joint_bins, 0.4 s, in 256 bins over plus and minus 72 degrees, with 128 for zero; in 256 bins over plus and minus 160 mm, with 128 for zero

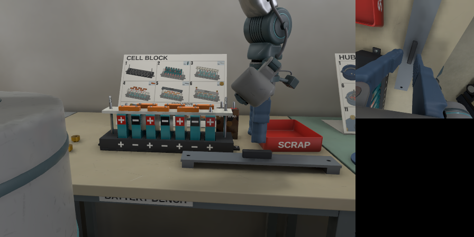R joints 66 51 94 0 35 -143, 268 -536 878, 0 1 -100, -97 23 0, 28. Torso joints 264. Base. Camera -311 -275 1079, 96 -11 -25, -12 -99 -1

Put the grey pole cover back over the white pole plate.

129 130 128 129 126 127 80 128 128 128 128
